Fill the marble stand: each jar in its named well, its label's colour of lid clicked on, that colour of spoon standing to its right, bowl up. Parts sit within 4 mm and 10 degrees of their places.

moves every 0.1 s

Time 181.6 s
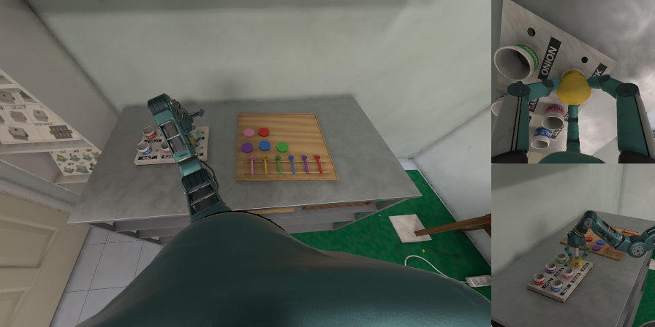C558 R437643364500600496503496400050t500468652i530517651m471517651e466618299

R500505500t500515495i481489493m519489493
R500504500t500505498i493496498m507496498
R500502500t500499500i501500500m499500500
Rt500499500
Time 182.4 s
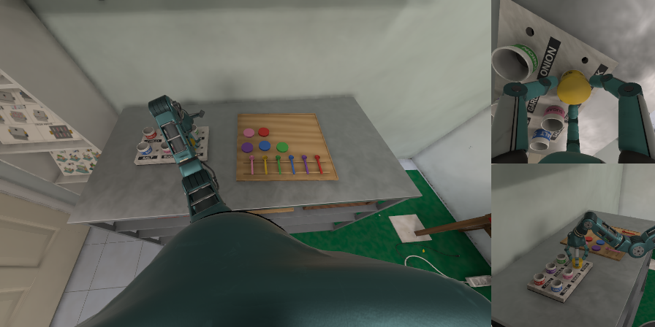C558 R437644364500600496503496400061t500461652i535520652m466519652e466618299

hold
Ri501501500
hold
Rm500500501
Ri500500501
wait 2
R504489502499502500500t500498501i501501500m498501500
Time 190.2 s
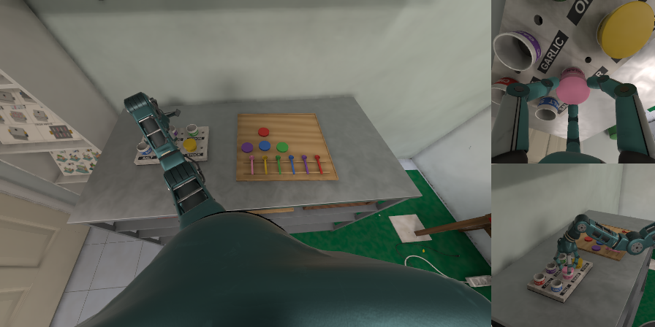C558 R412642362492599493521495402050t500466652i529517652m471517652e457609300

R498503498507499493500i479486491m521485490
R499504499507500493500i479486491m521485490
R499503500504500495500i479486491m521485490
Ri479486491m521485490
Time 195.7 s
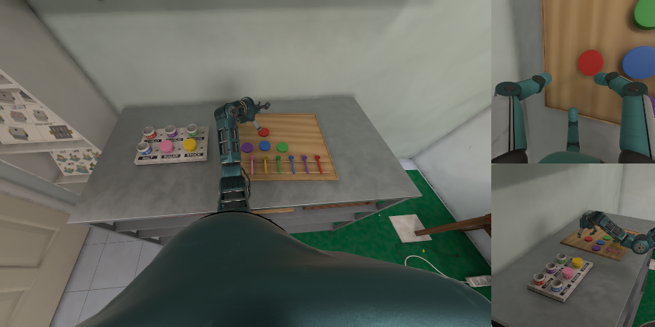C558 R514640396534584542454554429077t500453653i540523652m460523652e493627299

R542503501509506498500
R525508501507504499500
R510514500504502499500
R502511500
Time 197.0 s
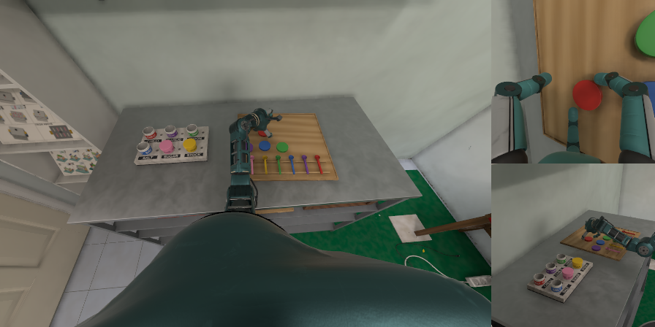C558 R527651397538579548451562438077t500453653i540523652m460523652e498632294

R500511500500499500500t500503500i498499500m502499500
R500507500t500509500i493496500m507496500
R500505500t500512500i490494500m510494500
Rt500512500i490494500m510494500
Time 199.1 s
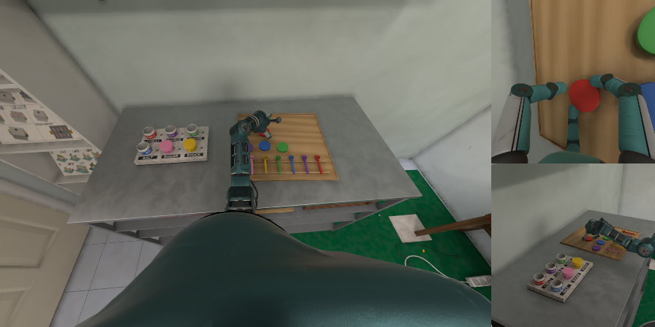C558 R526652397538579549453562437049t500479647i534519652m467519652e497632293

R468481512500491500500
R451488517500488500500
R443491519500486500500
R441493517500486501500
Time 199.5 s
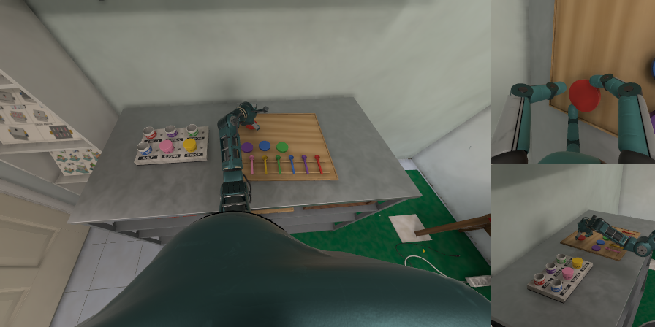C558 R507645403529579554464562430049t500479647i534519652m467519652e492629296

R441492515500485501500
R441493512500485500500
R441492510500484501500
R440492508500484501500
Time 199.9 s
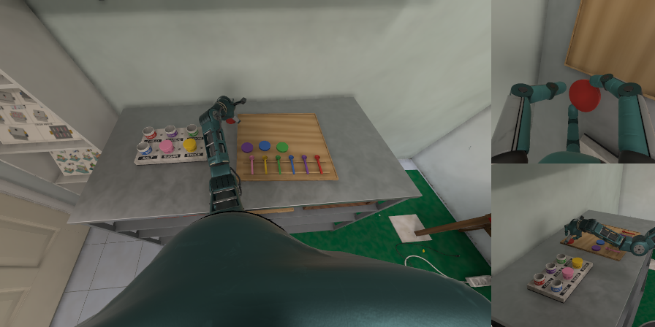C558 R480641409516579559481561423049t500479647i534519652m467519652e483624300

R440492506500484500500
R440491503500484500500
R440491499500484501500
R440492495500484501500
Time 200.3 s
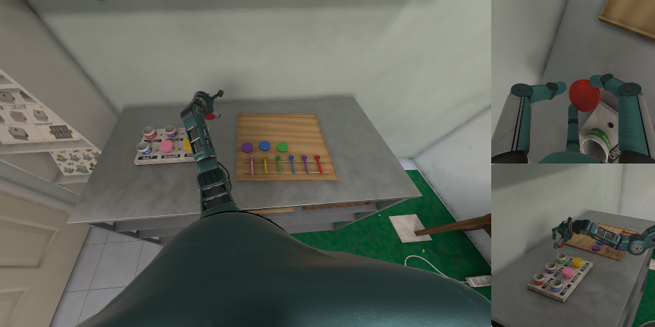C558 R453637410501579561500561421049t500479647i534519652m467519652e475620301

R440493492500484501500
R440493490500485501500
R442494486500485500500
R442496483500485500500
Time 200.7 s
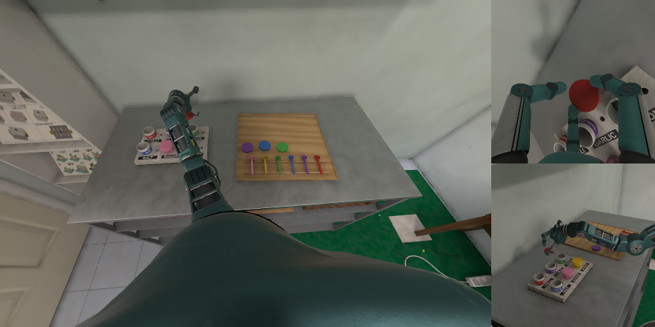C558 R426634405487579560518561423049t500479647i534519652m467519652e467616301

R443497480500486500500
R444497478500487501500
R446499475500487502500
R448500474500488504500
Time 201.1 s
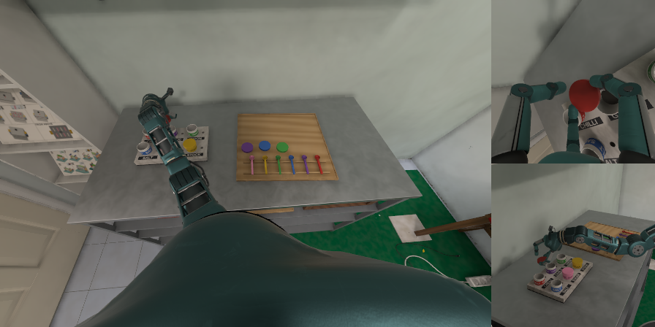C558 R400632395474579556533562428049t500479647i534519652m467519652e458613298

R455500476499490508500
R465502480497492511500
R481509488497495510500
R494514496499497506500
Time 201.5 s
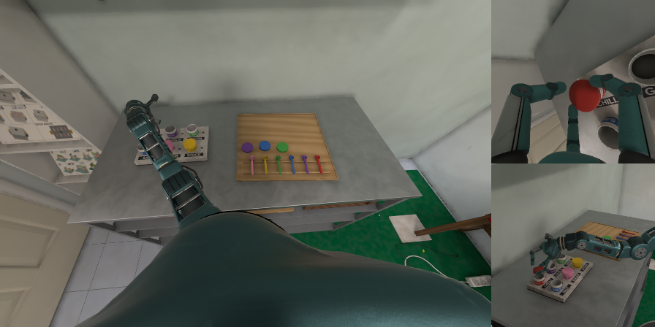C558 R385633387458576550533564431049t500479647i534519652m467519652e455614295

R499511500
R500505501499500501500
R500501500
R500500500500500500500
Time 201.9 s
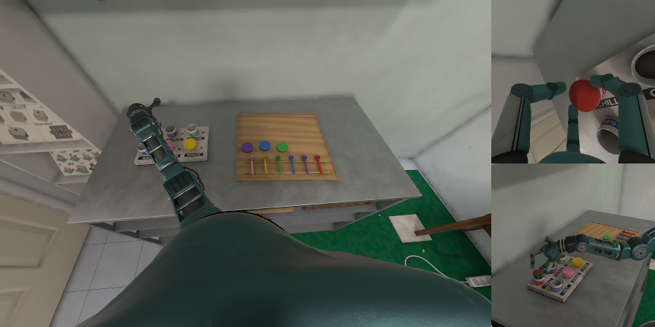C558 R384636386456575549532564430049t500479647i534519652m467519652e456614295

hold
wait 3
R501502500
R501504500
R502507501
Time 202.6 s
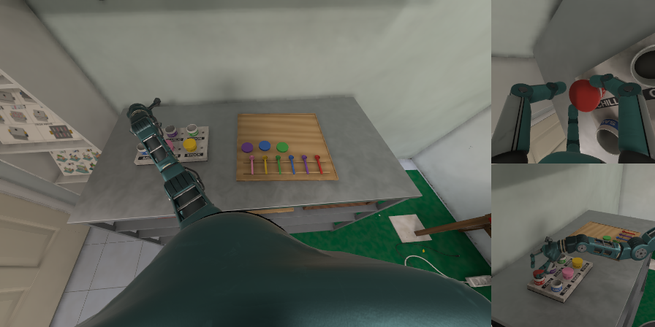C558 R384636386456575549532564431049t500479647i534519652m467519652e456615295

R501507501
R500506501
R497505499
R495503498
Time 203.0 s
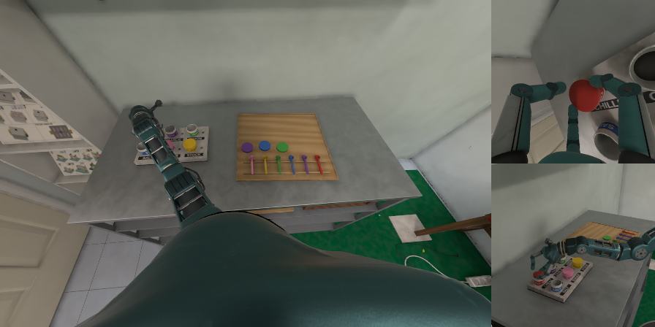C558 R384639387456575549532564430049t500479647i534519652m467519652e456615294

R495502499501500497500
R497503499502500493500
R498504499503500490500
R498504499503500490500
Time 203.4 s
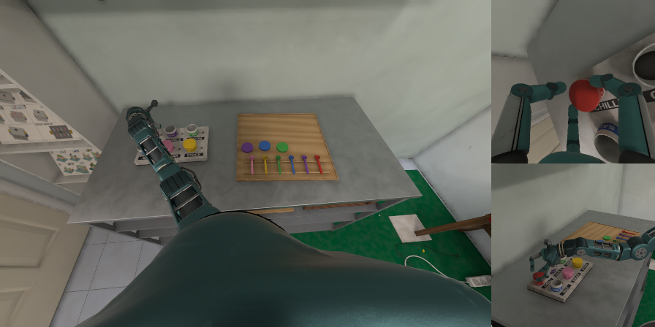C558 R383640386463577551538563432049t500479647i534519652m467519652e453613294

hold
R499501500500500498500
R500501500
hold
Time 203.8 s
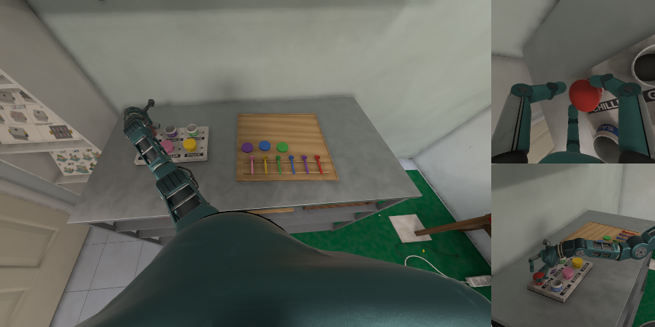C558 R383640386467579552542561433049t500479647i534519652m467519652e452611294

hold
hold
hold
hold
R500505500t500505498i471483487m528484488
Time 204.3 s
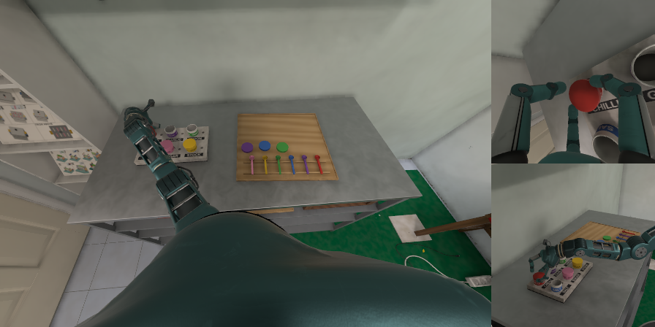C558 R383640386467579552542562433049t500479647i534519652m467519652e452611294

R500509500t500506498i470483487m530483487
R500511500t500505498i470482486
R500514500
R500518500
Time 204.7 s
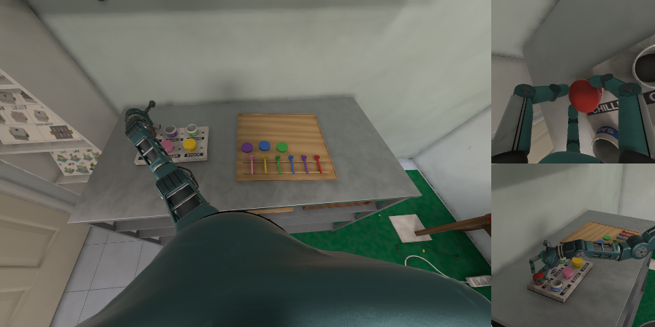C558 R382642387466578553541563434044t500485645i533519651m467519651e452611295

R501521499
R501520499
R501518499
R500509499
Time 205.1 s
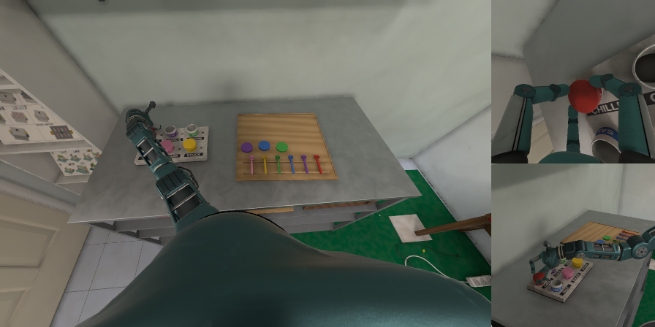C558 R382642387466578553541563434044t500485645i533519651m467519651e452611295

R500500499
R500497500
R501496499m530483487
R501496499
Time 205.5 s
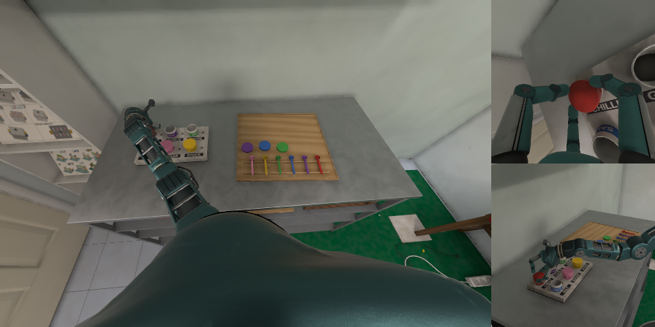C558 R383640386467579552542561433044t500485645i533519651m467519652e452611294

hold
hold
hold
hold
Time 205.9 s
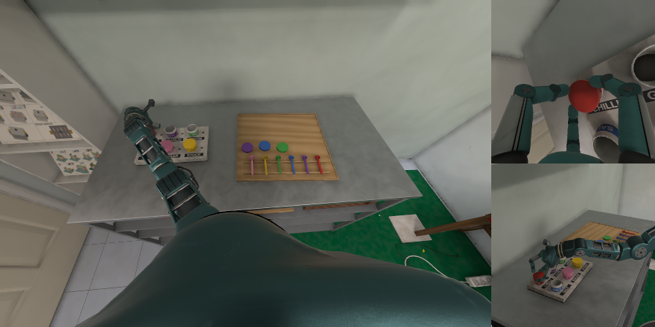C558 R383640386467579552542561433044t500485645i533519651m467519652e452611294

hold
hold
hold
hold
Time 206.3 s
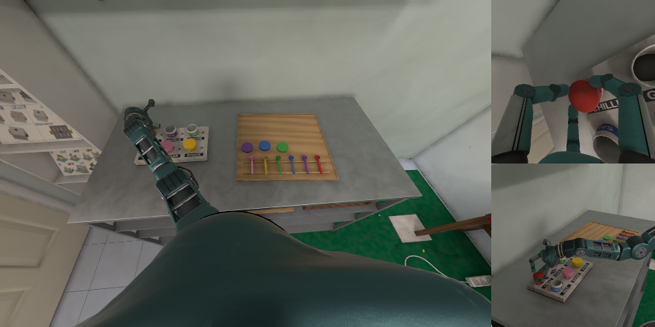C558 R383640386467579552542562433044t500485645i533519651m467519652e452611294

hold
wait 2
R500503500
R500505500i471483487
Rt500493503i478487492m522487492
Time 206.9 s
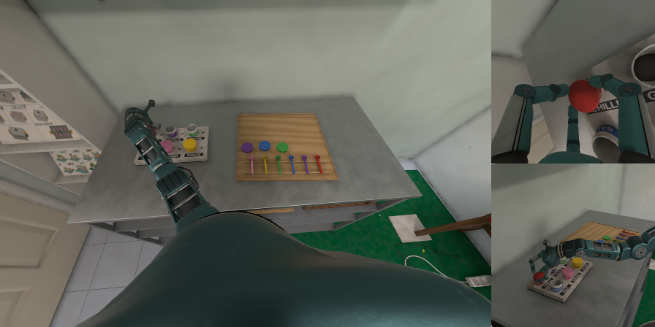C558 R383641386467579552542561433044t500485645i533519651m467519652e452612294

Rt500479507i494497499m506497499
R500501500t500472507i506503501m495503501
Rt500477504i507504500m493504500
Ri507504500m493504500
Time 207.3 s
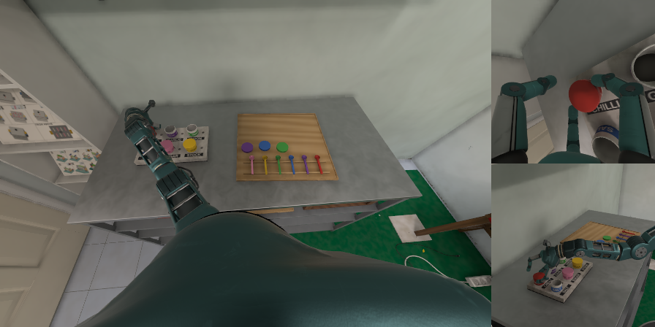C558 R383641386467579552542562433068t500458652i537521652m463521652e452612294

hold
Ri501501500m499501500
hold
hold
R504489502498503500500t500499500
